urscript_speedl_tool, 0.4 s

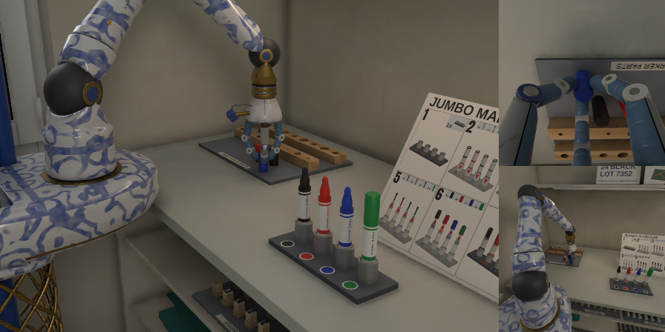R 29 470 1372, -1 100 1, -4 -1 100, 21, tips 0 -16 147, 17 10 147, -17 10 147. Base. Camera 522, 0 34 94, 100 1 0

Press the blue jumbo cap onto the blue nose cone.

speedl(in_tool([-0.020, -0.097, -0.130, 0.00, 0.00, 0.00]), a=5)
rq_move(251)
set_thumb([0.000, 0.038, -0.025])
set_index([-0.047, -0.029, -0.034])
set_middle([0.047, -0.027, -0.034])
set_base([0.000, 0.000, 0.000])
